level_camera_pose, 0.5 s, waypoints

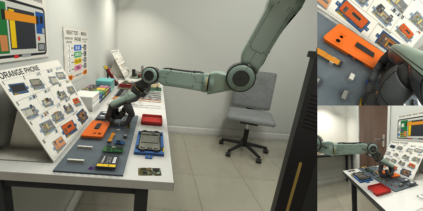R -142 364 911, 0 100 1, -99 0 10, 0, tips 22 45 128, 24 68 130, 8 52 82, -14 49 73. Base. Camera 376, 2 27 96, 100 -8 0
R464591478500600501401500510000t500500500i500500500m500500500r500500500 B500500500

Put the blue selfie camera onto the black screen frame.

R469587473t501505498i501497498m500501496r500502496
